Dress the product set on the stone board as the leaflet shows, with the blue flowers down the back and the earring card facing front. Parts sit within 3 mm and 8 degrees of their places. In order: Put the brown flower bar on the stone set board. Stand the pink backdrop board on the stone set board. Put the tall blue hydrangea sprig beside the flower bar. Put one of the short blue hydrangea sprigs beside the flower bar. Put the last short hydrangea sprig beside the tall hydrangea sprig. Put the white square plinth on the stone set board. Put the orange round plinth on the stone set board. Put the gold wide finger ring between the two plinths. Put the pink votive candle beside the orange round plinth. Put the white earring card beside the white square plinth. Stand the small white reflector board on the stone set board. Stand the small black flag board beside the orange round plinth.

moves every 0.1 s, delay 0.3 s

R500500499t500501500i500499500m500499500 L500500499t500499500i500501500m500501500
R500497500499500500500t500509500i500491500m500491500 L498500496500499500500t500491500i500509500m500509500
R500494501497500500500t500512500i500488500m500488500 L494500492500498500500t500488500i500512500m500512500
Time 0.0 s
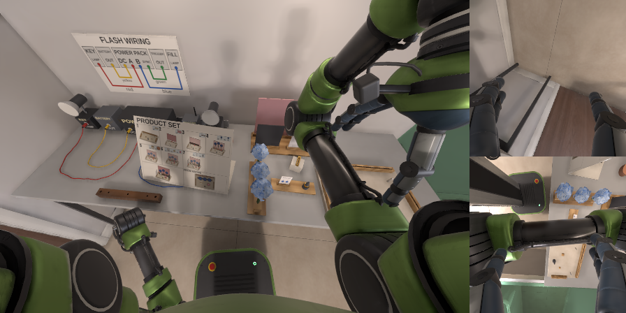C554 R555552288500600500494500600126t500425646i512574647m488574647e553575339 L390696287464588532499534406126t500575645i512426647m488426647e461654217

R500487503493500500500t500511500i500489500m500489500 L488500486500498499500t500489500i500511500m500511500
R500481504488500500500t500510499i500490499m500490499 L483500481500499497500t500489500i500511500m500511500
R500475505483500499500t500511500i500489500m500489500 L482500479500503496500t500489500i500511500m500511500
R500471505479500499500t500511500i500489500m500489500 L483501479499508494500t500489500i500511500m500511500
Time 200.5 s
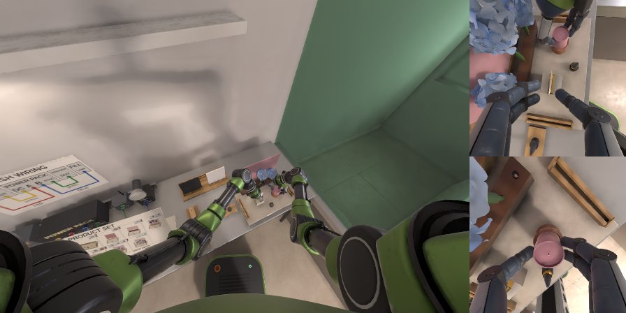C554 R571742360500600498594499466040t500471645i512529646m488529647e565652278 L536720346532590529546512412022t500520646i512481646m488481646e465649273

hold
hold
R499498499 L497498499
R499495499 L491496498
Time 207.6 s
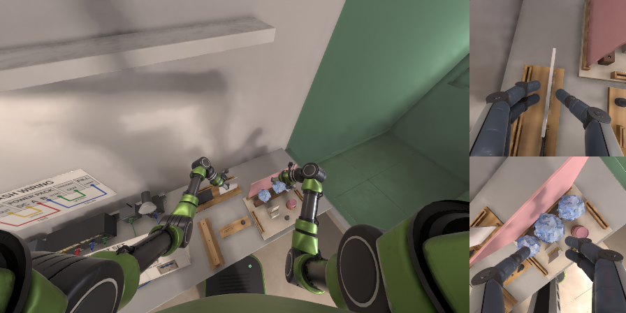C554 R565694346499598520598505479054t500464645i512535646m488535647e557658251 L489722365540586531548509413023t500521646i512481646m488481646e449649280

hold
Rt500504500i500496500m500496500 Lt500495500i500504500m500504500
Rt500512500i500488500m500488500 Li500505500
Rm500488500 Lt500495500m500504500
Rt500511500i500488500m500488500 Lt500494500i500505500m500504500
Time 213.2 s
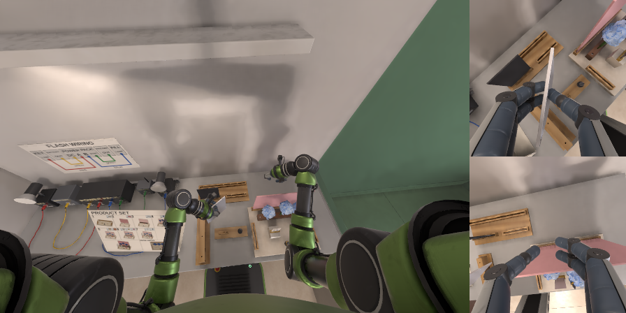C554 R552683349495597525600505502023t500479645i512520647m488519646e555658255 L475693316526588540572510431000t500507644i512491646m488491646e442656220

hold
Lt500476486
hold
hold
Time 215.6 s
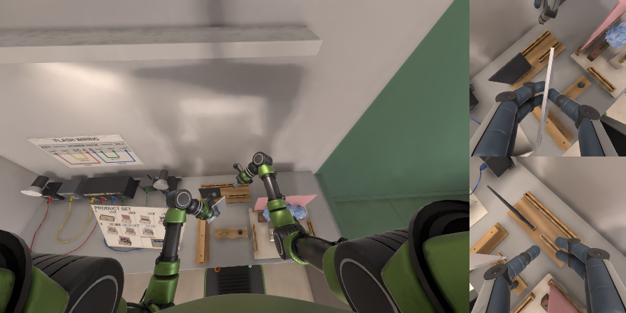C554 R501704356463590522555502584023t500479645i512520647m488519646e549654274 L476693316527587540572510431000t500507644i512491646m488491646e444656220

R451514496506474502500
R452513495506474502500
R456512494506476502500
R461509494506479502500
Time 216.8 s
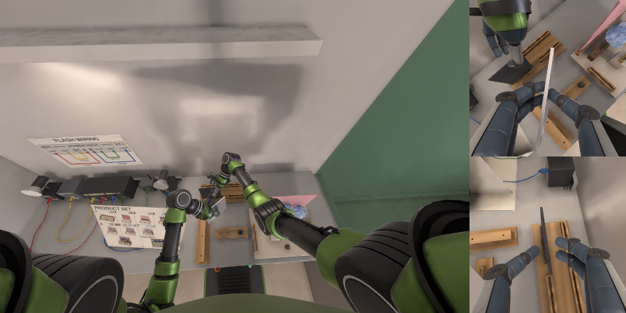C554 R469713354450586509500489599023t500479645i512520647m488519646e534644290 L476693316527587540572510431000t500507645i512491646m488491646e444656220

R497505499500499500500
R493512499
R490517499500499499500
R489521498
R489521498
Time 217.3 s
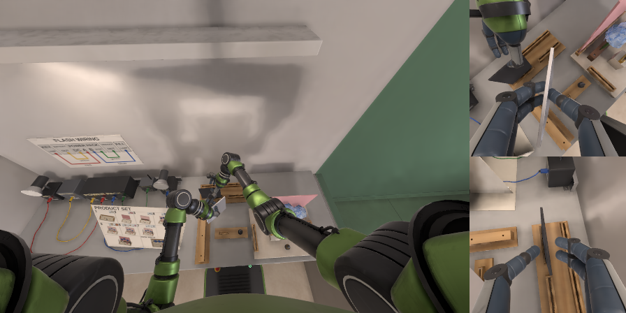C554 R468714354450586509500489599023t500479645i512520647m488519646e533643291 L476693316527587540572510431000t500507645i512491646m488491646e444656220

R491517498
R494512498
R497506498500500500500
hold
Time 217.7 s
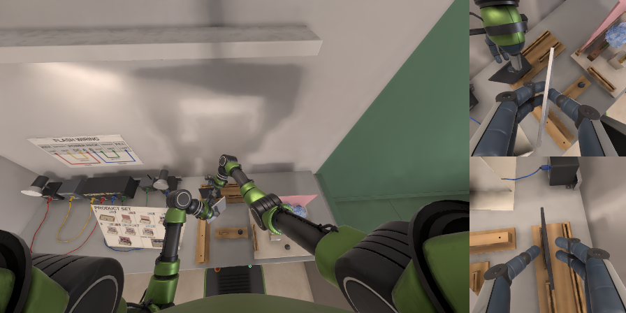C554 R464720353450586509499490599023t500479645i512520647m488519646e529640294 L476693316527587540572510431000t500507645i512491646m488491646e444656220

R500500499
hold
hold
hold
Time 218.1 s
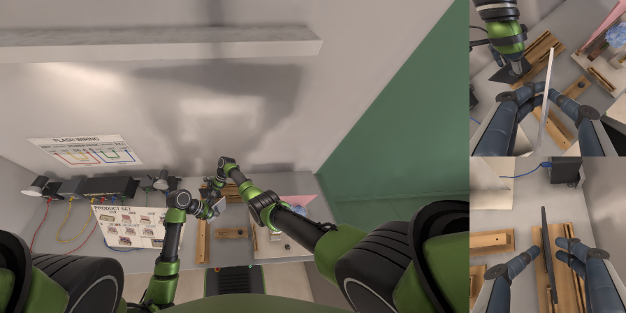C554 R463723353450586509499490599023t500479645i512520647m488519646e528639296 L476693316527587540572510431000t500507645i512491646m488491646e444656220

Rt500503500i500496500m500497500
Rt500504500i500495500m500496500
Rt500504500i500495500
Rt500504500i500495500m500496500
Rt500504500i500495500m500496500
Rt500504500i500495500m500496500
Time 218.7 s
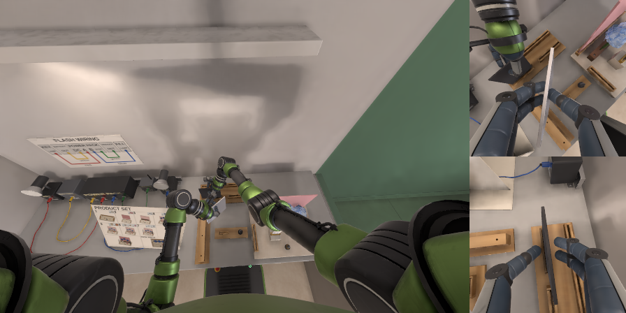C554 R463723353450586509499490599017t500482645i512516647m488517646e528639296 L476693316527587540572510431000t500507645i512491646m488491646e444656220

Rt500504500i500495500m500496500
Rt500504500i500495500m500496500
Rt500504500i500495500m500496500
Rt500499500i500499499m500496500
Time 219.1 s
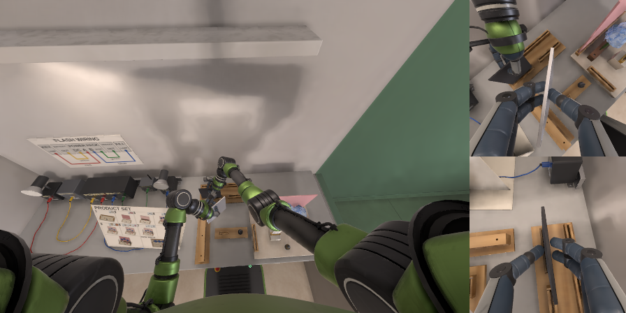C554 R463723353450586509499490599008t500487645i512511647m488512646e528639296 L476693316527587540572510431000t500507645i512491646m488491646e444656220

Rt500499500i500500499m500496500
Rt500502499i500498499m500501500
Rt500513494i500490496m500494497
Rt500523488i500482492m500486493
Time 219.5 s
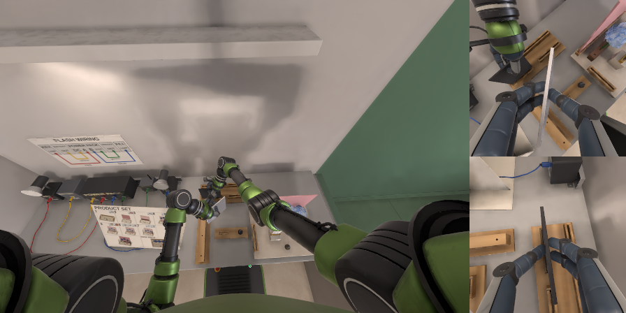C554 R463723353450586509499490599003t500488646i512508647m488509646e528639296 L476693316527587540572510431000t500507645i512491646m488491646e444656220

Rt500528484i500477488m500479489
R500496499t500526485i500477488
R501493499
R501487499
R502481499500501500500
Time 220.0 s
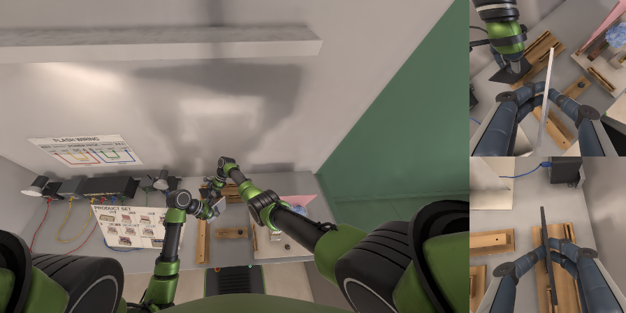C554 R463723353450586509499490599000t500492644i512507646m488508646e528639296 L476693316527587540572510431000t500507645i512491646m488491646e444656220

R505473500500503501500 Li500524487
R510466500499506501500
R518461501499511501500
R526458500498516501500
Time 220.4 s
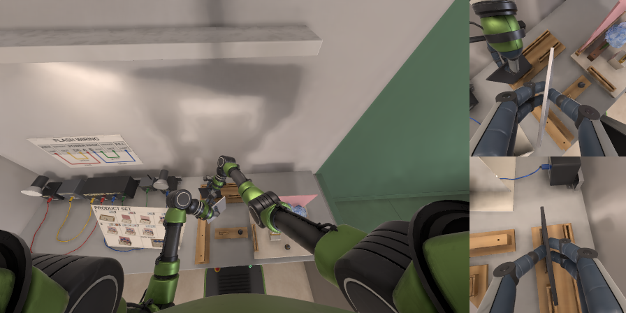C554 R463719354450586509500490599000t500492644i512507646m488508646e530641293 L476693316527587540572510431000t500507645i512491646m488491646e444656220

R533457498498520502500
R538457494498523502500
R542457489498525501500
R543458485497526501500
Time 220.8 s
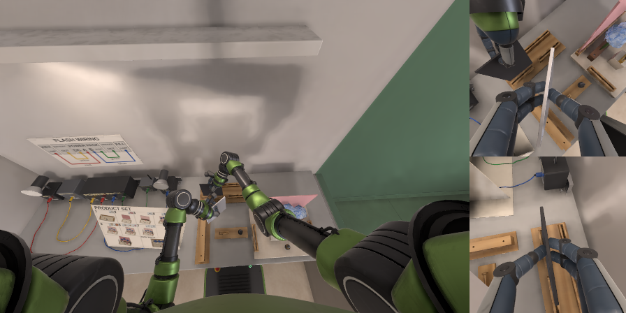C554 R469707354451586514512491599000t500492644i512507646m488508646e536647285 L476693316527587540572510431000t500507645i512491646m488491646e444656220

R544460481496526501500t500524486i500476487
R543462479496526501500
R542465478496526502500
R540469479496526502500
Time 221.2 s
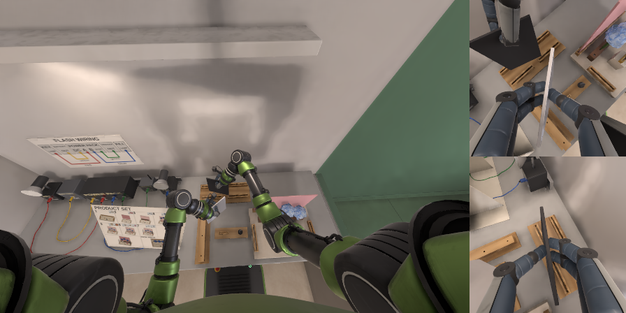C554 R481694352455586524537493593000t500492644i512507646m488508646e545654273 L476693316527587540572510431000t500507645i512491646m488491646e444656220

R535475482496524503500
R529481486496520503500
R521487491497516504500
R514492495498511503500
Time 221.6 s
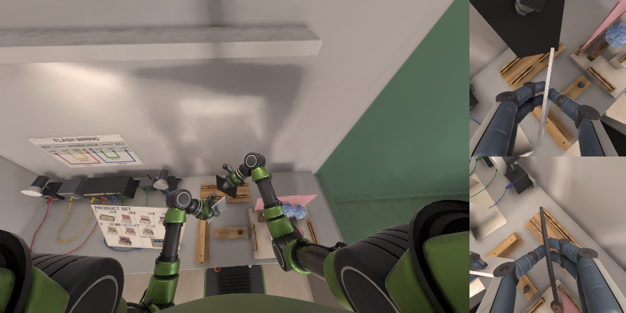C554 R494684346461586532561498579000t500492644i512507646m488508646e551657260 L476693316527587540572510431000t500507645i512491646m488491646e444656220

R508496497499507502500
hold
hold
hold
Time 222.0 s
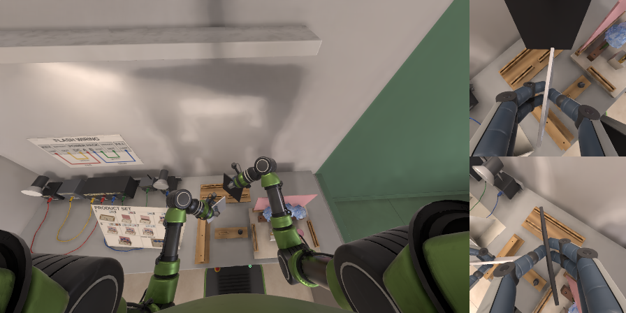C554 R500680343464586536574503567000t500492644i512507646m488508646e553658255 L476693316527587540572510431000t500507645i512491646m488491646e444656220

hold
B496496500
B489489500
B481481500
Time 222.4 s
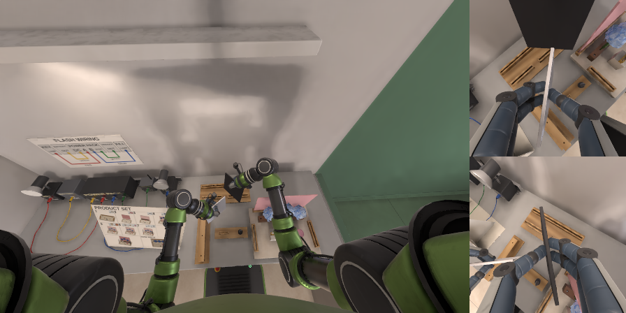C554 R501679343464586536575503566000t500492644i512507646m488508646e553658254 L476693316527587540572510431000t500507645i512491646m488491646e444656220

B474473500
L505498495 B467466499
B461460499
R503499499 B457455499
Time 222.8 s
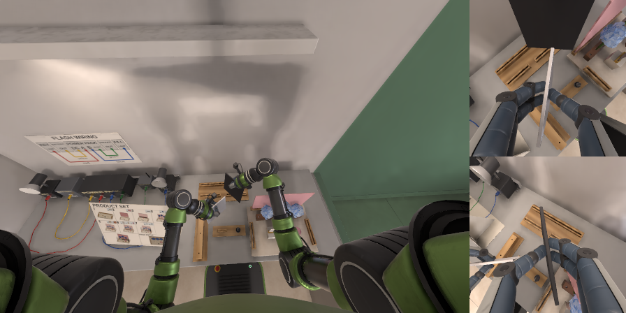C554 R502680342465586536575503566000t500492644i512507646m488508646e555658252 L477693315527587540572509431000t500507645i512491646m488491646e446656218

B454452499
B452450499
Lt500477488 B451450499
Rt500523487m500479489 B452450500
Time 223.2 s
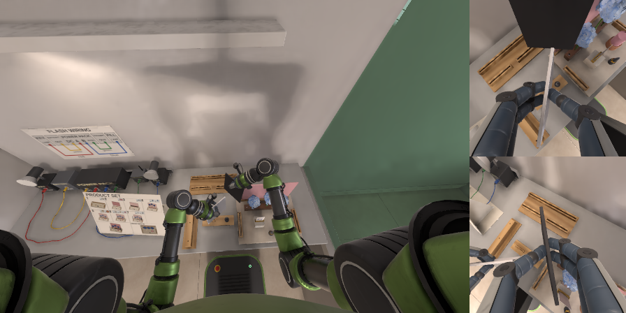C554 R501679343464586536575503566000t500492644i512507646m488508646e553658254 L476693316527587541572510431000t500507645i512491646m488491646e444656220

B454452499
B458456499
B462461499
B468467500
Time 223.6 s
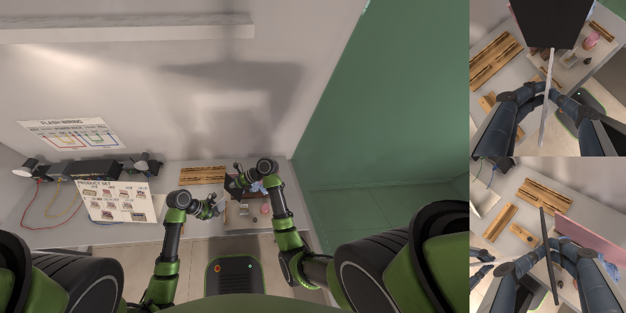C554 R501679343464586536575503566000t500492644i512507646m488507646e553658255 L476693316527587541572510431000t500507645i512492646m488492646e443656221

B474473500
B482481500
B490489500
hold
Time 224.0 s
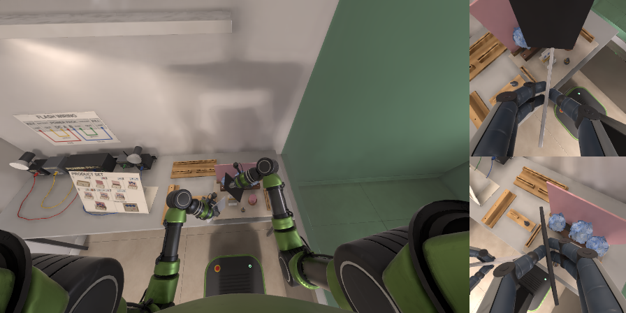C553 R500679344464586536575503566000t500492644i512507646m488507646e552658256 L475693316526587541572510431000t500507645i512492646m488492646e442656221

Ri500475486m500479488
hold
hold
hold
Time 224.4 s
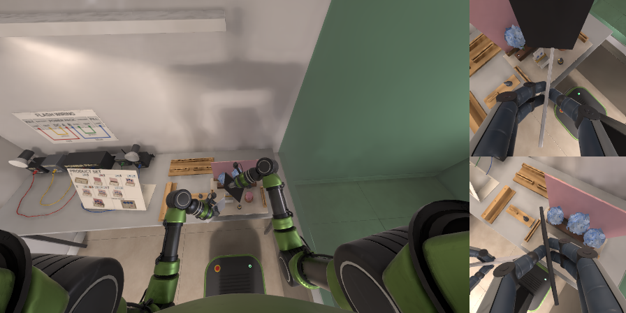C554 R501679344464586536575503566000t500491644i512507646m488507646e552658255 L475693316527587541572510431000t500507645i512492646m488492646e443656221

hold
hold
hold
hold
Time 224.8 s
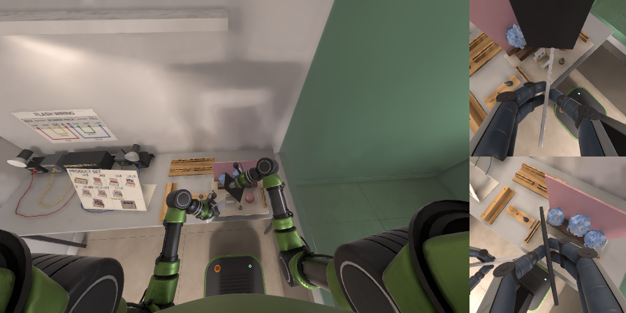C554 R501679343464586536575503566000t500491644i512507646m488507646e553658254 L476693316527587540572510431000t500508645i512492646m488492646e444656220

hold
hold
hold
hold
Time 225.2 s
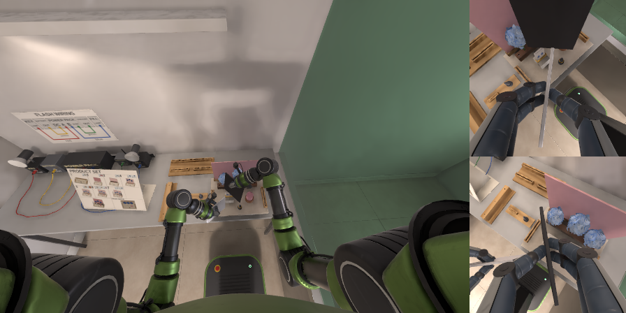C554 R501680343464586536575503566000t500491644i512507646m488507646e553658255 L476693316527587540572510431000t500508645i512492646m488492646e444656220

R505502499500502500500 L500501501500498500500
R511505501500505499500 L499503505500495500500
R521511503501509498500 L497507511500491501500
R531515504501513497500 L496510516501487501500
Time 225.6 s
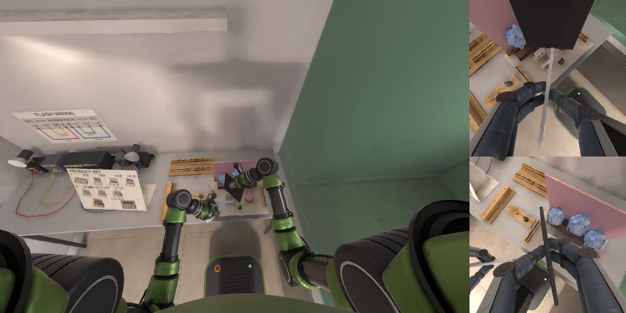C554 R501679343465586536575503566000t500491644i512507646m488507646e553658254 L476693316527587541572510431000t500508645i512492646m488492646e444656220

R541521505502517496500 L494513520501483501500
R549525505502521496500 L493515523501480501500
R554528506502523495500 L492515526501478501500
R557530506502524495500 L491516527501476501500
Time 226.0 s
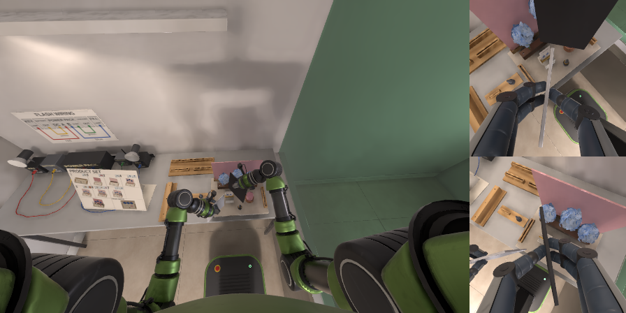C554 R509684345471587541582501557000t500491644i512507646m488507646e554658250 L475696320521588543580511440000t500508645i512492646m488492646e444656221

R557533507502525495500 L491516528502476501500
R556535507503525495500 L490517528502476500500
R554538508503524496500 L490517529502476500500
R550539509503523496500 L490517528502476500500
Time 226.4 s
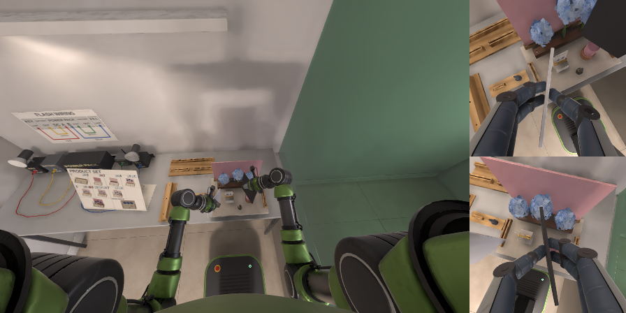C554 R526693347486587547594496535000t500491644i512507646m488507646e555658242 L472701329509587548592512461000t500508645i512492646m488492645e443657224

R544537510502521497500 L489517528502476500500
R536533510502518498500t500523488i500475485 L489517527502477500500
R526525508501513498500 L489515526503478500500
R518517506501509499500 L490514522502481500500
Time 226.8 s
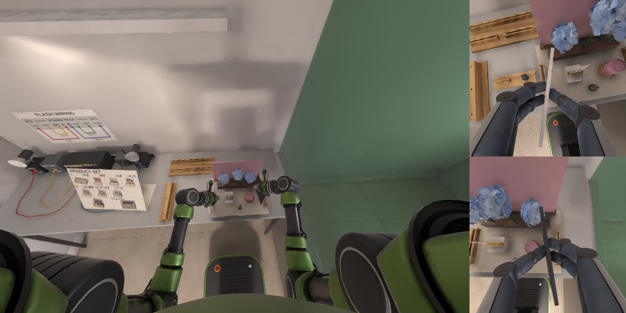C554 R543705350502586551599492510000t500491644i512507646m488507646e555658238 L468707338496587549598512486000t500508645i512492646m488492645e443657227

R510509503 L492510517502485500500
L494507511502489500500
L496504506
hold
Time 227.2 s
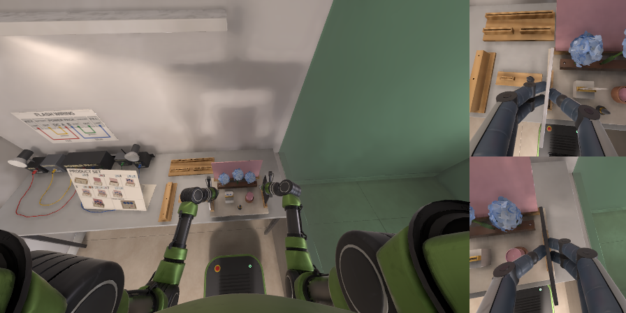C554 R550712353509586551600491498000t500491644i512506646m488507646e554658238 L465711346485586549599512508000t500508645i512492646m488492645e444658232

hold
hold
hold
hold
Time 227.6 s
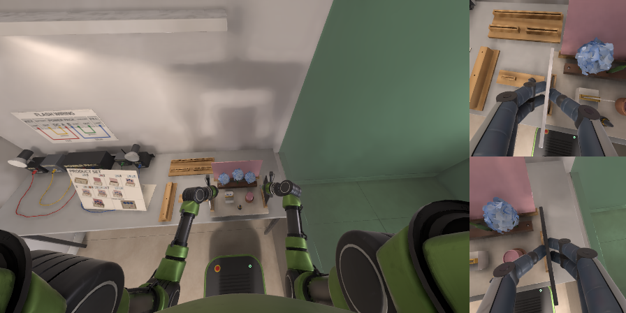C554 R550712353509585551600491498000t500491644i512506646m488507646e554658238 L464712348483585549598512513000t500508645i512492646m488492645e444658233

hold
L500500499500500499500
L500502498499501497500
L500505498499502495500
L500506498500503494500
L500506498500503494500
L500506498
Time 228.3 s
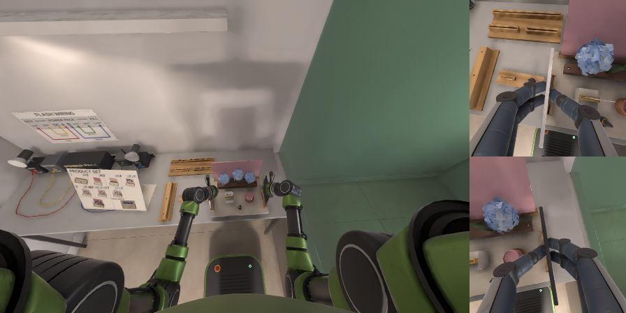C554 R550712353509585551600491498000t500491644i512506646m488507646e554658238 L464713348484586549599511513000t500508645i512492646m488492645e444658233

L500507498
L500507498
L500507499
L500507499
